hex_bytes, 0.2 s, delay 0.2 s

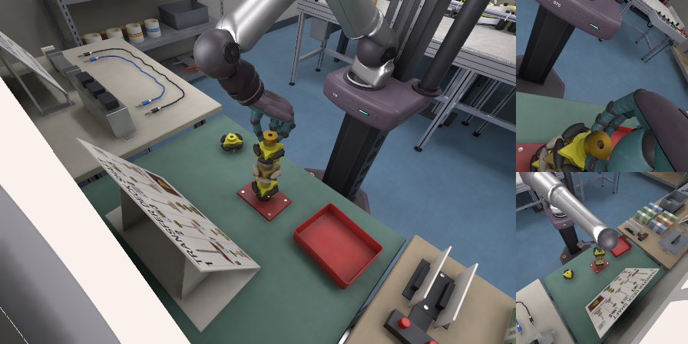R 48 404 480, 1 100 0, 96 0 27, 26, tips 15 25 124, 24 65 126, 7 66 125, -10 42 56, -22 42 51. Camera 655, 3 74 67, 100 -4 0

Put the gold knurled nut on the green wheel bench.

7F57FA7F4800800800E25800800800800800800800800800800800800800800800
